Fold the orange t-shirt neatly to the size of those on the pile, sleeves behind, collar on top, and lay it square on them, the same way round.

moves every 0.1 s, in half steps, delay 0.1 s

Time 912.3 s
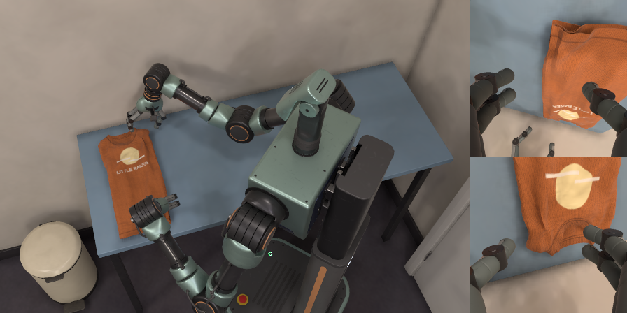C556 R420875537471595488409469473072t500455646i512544647m488544647e508842515 L440875458504585553407522472072t500545646i512456647m488456647e484869379

B498515489
B497523483
B496531477
R501498496 B496539471
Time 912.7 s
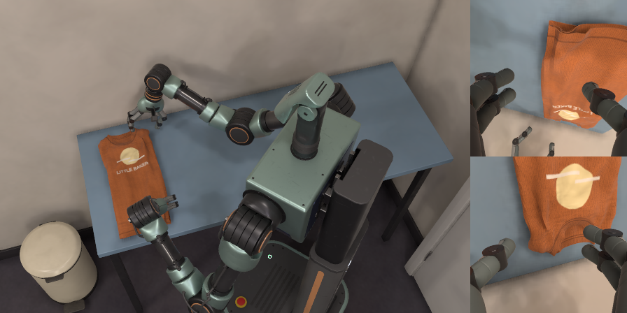C556 R421875537471595489408469476072t500455646i512544647m488544647e507842511 L439875456506585553406522474072t500545646i512456647m488456647e480869376

B495545466
B495551461
B495556458
B494562454
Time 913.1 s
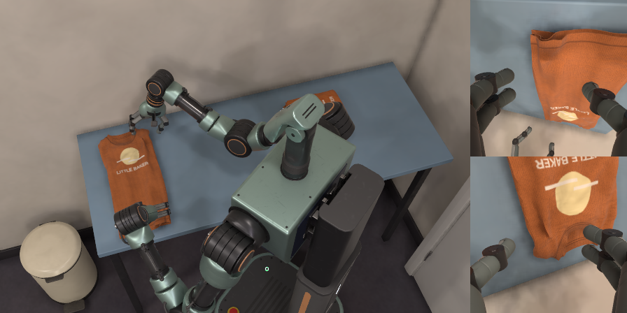C556 R423875532470595492406469484072t500455646i512544647m488544647e506843499 L433875451511585552404522484072t500545646i512456647m488456647e466869367

B494566451
B494568449
B494572446
B494572446
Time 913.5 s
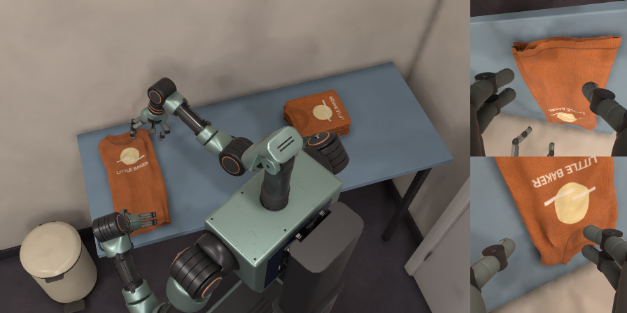C556 R425875526469595496405469498072t500455646i512544647m488544647e502843481 L422875444518585550403522498072t500545646i512456647m488456647e444869356

B494573445
B494572446
B494571447
B494569448
